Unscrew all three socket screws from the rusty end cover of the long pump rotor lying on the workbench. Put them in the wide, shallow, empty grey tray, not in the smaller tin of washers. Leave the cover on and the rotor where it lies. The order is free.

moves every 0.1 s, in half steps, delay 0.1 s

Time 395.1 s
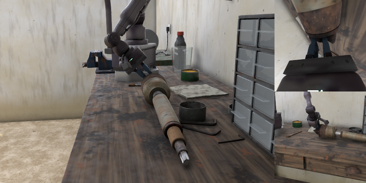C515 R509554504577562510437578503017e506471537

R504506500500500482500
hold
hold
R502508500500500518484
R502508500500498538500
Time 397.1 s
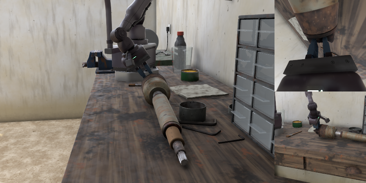C515 R509554504568572511427569501017e510469539

R502502500502504462500
R502504500502502482500
hold
hold
hold
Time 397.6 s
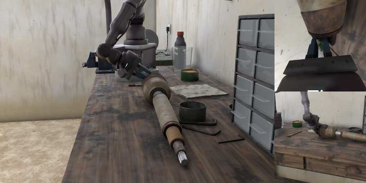C515 R509554504585551510448586503017e503473536

R502506500500498518483
R500506500500496538500
R500508502498494566500
R502512502496492589500e621460551
R502512502495492599500e638478563
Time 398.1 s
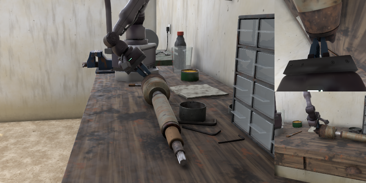C515 R508553504562578511422563499008e512467540

R502512502497494593500e631502564
R504510502497496558500
hold
hold
R502506500
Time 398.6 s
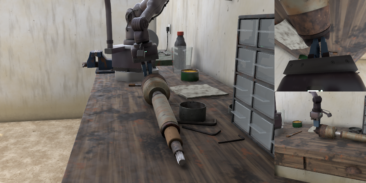C515 R508553504514599509401515495008e536465552

R502502500
R500500500
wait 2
R500502500500500502510
hold
R500500500
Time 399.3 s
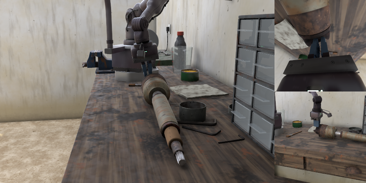C515 R508554504514598510401515495018e536465552

hold
R500496500498500502500
R498492500
R500486500500498502500
R502478504501498506500
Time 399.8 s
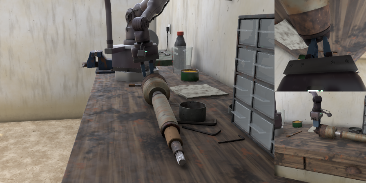C515 R508553504513599509401514494018e537464553

R509472509499498514500
R518470516498498524500
R526468520497496530500
R530472523497496534500
R526478522499496530500
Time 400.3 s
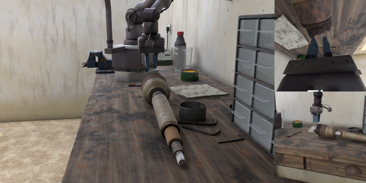C515 R512545507496600508400497492018e545461562

R519486514498498522500e538516539
R511492509499500512500e524514524
R504496504500500504500
hold
hold
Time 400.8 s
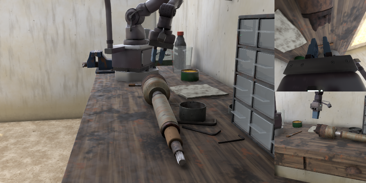C515 R517542511479597506403479490018e554464571

hold
hold
R496502496501500494514
R489502493501500484500
R481502490501502472500
R472504484504504459500
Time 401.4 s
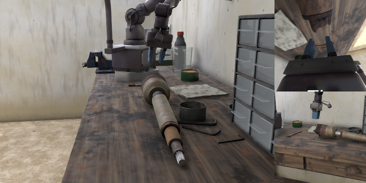C515 R514542510491599507401491491032e548460567

R468508479505504449500
R466510477503504443500
R470512479503504445500e414506436
R474514482504504453500
R483516488503504468500
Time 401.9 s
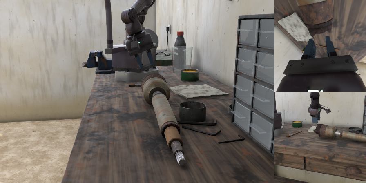C515 R507545504535593511407535495032e529458552

R491512493500502480500
R498506496
hold
hold
R504508500502502500486
R508518499
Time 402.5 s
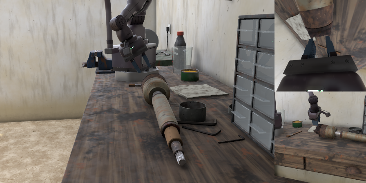C515 R505547503547588511412547496032e521461546

R510524499500502502500
R512524499
R512520501
R508516501
R504510502
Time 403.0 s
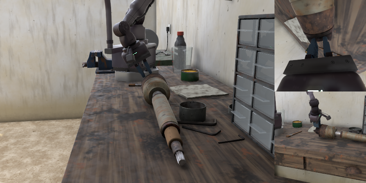C515 R508552503546588511412547498018e522464545

R502506502
R502504502
hold
hold
hold
R500498500500500500482
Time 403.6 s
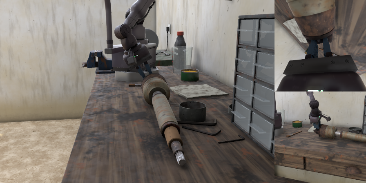C515 R508554503546588511412547498018e522465544

hold
R500500500
hold
R498500500500500498500
R496502500501500494500
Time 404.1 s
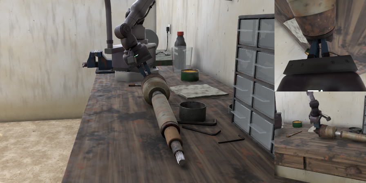C515 R508554503546588511412547498009e522465544

R494502501501500492500
R492502499501500492500
R494502501501500494500
hold
hold
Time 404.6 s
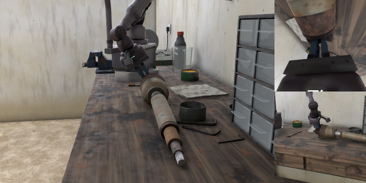C515 R507554503552585512415553498009e519466542

R500500500499498508500
R500500500498498518500
R500500500499498532500
R500500500498496542500e565502528
R500502500496496547500
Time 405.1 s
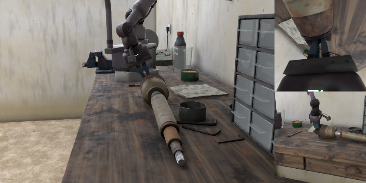C515 R507554503531594511405531496009e528465547

R500502500496496545500
R500500500499496528500
hold
hold
hold
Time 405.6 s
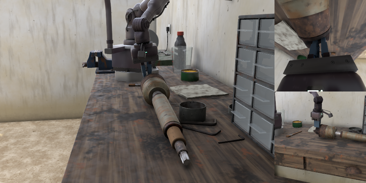C515 R507554503511599510401512492009e537466552

R494502501501504492510
R494502501502506478508
R500500500504506451500
R498498498505506429500
R500498498505508419500e391522448
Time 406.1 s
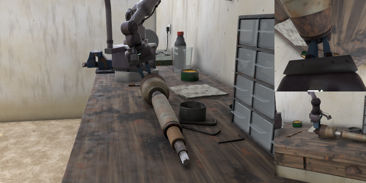C515 R507554503538592512408538496017e528465547

R500500500505508421500e399540455
R502500500502506440500
R502500500502504462500
R502502500500502480500
hold
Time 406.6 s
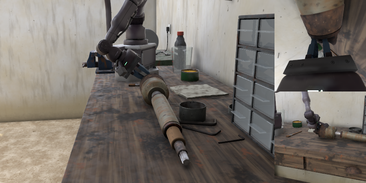C515 R507554503581557511442582503017e504472537

R502502500
hold
R502502500500498504483
R500502500499498516500
R500502500499498534500
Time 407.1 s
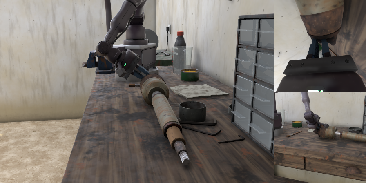C515 R507554503579560511439579502009e505472537

R500504502498494560500
R500504502496492583500e615464548
R500504502495492593500e634480560
R500504500494492589500e626502563
R502502500497494555500
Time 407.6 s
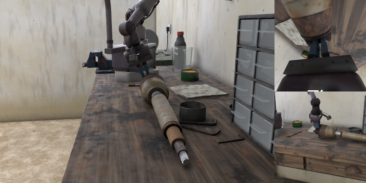C515 R506554503526596510404526495009e527465546

R502502500498498518500
hold
hold
R498502500501500492510
R498502500504502478508
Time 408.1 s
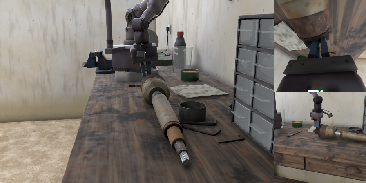C515 R507554503512599509401513493013e536466552

R500500500505504451500
R498498500505508429500
R500496498505508419500e391520448
R500498498503506421500e399540455
R500500500502506440500
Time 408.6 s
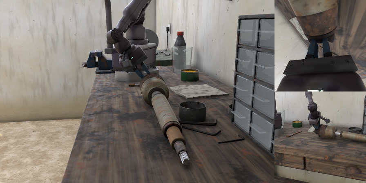C515 R507554503564576512424565500017e515467541

R500500500502504462500
R502500500502502482500
R502502500
R502502500500500500500
hold
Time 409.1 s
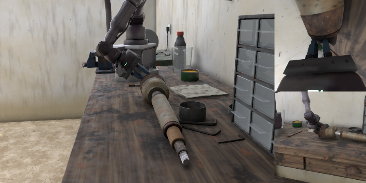C515 R507554503582556511443582503017e503473536

R500502500500500504483
R500502500499498516500
R498504502497496534500
R500504502496494561500
R500504502496492583500e613462548
R500504502495492593500e632480558
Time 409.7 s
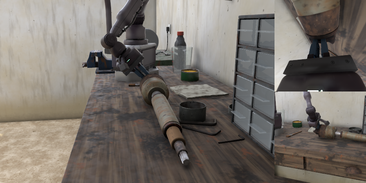C515 R507554503557581512418558499009e519465543

R500504502494492589500e626502561
R502502502497494555500e576512539
R500502500e525508514
hold
hold
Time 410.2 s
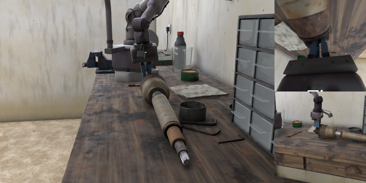C515 R507554503511599509401511493009e536466552

R498502500501500492510
R498502500502502478508
R500500502504504451500
R498498500505506429500
R500496498505508419500e389522448
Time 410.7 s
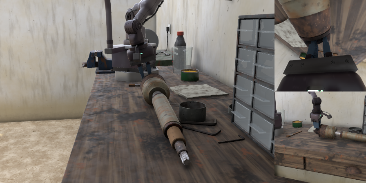C515 R507554503538592511408538496017e521465544

R500498500505508421500e397540453
R500500500504506439500e423540467
R500500500502504462500e458536480
R502500500500502482500e487522491
hold
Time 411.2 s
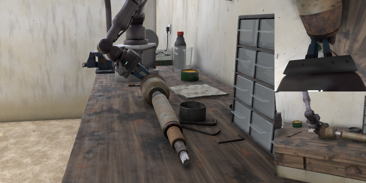C515 R507554503580559511441581503017e505473536

R500502500500500500500
hold
hold
hold
R498500500499498516483
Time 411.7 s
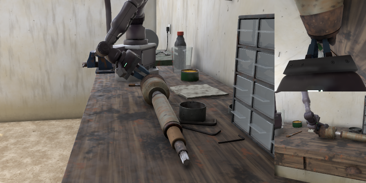C515 R507554503582557511443582503017e505474536

R498500500499496534500
R498504502498494560500
R500504502496492583500
R500504502495492593500e632480560
R500502502494492587500e628506562
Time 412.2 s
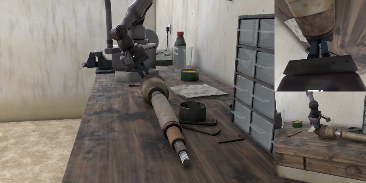C515 R506554503542590511409542497009e520466543

R502500502497494553500
R500500500500498518500
hold
hold
R500500502501502492510
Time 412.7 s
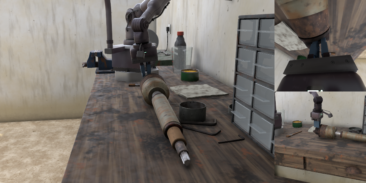C515 R507554503511599510401512493009e537467551

R500500502502502478508
R502500500504504451500
R500498500505506427500
R504498500507508419500e391520448
R504500500505508421500e399540455
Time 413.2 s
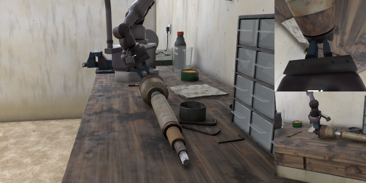C515 R507554503558580512419559499018e516467541

R504500500502506440500
R502500500502502462500
R504500500502500482500
hold
R506502499500500500500
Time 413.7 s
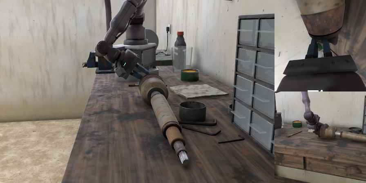C515 R506554503582556511443582503018e504473536

hold
R504504500500500504483
R504504500499498516500
R504502500497494532500
R500502500496494563500
R502502500494492585500e619460549
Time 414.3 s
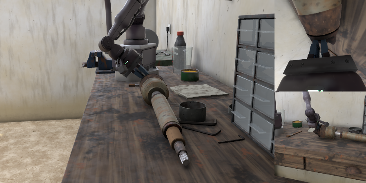C515 R506554503570570512429571501009e508471537

R502502500495490593500e636480562
R500502500494492589500
R502500498495494557500
R502500498498498520500
R496502498
